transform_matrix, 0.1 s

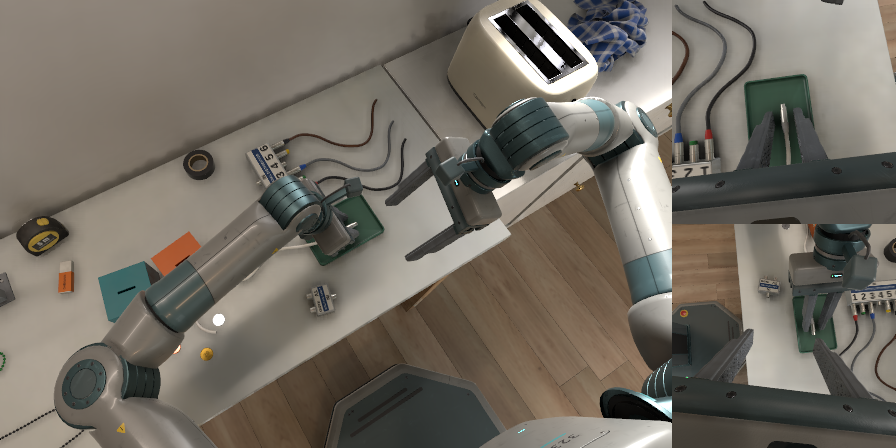R 472 -98 962, 11 43 -90, 97 -25 0, 90. L 562 -51 822, 1 -44 -90, -100 -2 0, 30. Camera 316 162 1649, 29 -22 -93, -51 -86 4
right matrix: 0.221 0.969 0.112 0.472 0.868 -0.248 0.430 -0.098 0.444 0.002 -0.896 0.962; gripper: 0.090
left matrix: 0.015 -1.000 0.006 0.562 -0.898 -0.016 -0.440 -0.051 0.440 0.001 -0.898 0.822; gripper: 0.030

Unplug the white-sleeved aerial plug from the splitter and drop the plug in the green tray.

right matrix: 0.221 0.969 0.112 0.472 0.869 -0.248 0.429 -0.099 0.443 0.002 -0.896 0.962
left matrix: 0.015 -1.000 0.005 0.562 -0.898 -0.016 -0.440 -0.050 0.440 0.002 -0.898 0.827
